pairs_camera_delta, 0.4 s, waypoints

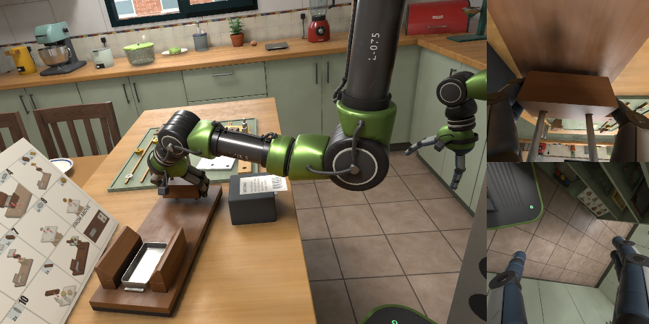R 538 13 970, -14 66 74, -58 -66 47, 126, tips 0 -75 146, 12 74 147, -12 74 147. L -155 70 890, 18 57 80, -98 1 21, 94, tips 0 55 145, 12 -56 147, -12 -55 147. Base. Camera 1386, -11 -87 -47

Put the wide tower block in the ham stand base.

R: position x=+0 y=+0 z=+0 index index_x=+0 index_y=+0 index_z=+0 middle middle_x=+0 middle_y=+0 middle_z=+0 | L: position x=+1 y=+8 z=+4 rotation rx=+0.7 ry=-0.1 rz=+0.0 grip=-15 thumb thumb_x=+0 thumb_y=-27 thumb_z=-1 index index_x=+0 index_y=+23 index_z=+0 middle middle_x=+0 middle_y=+24 middle_z=+0 | base forward=+0 left=+0 turn_left=+0.0
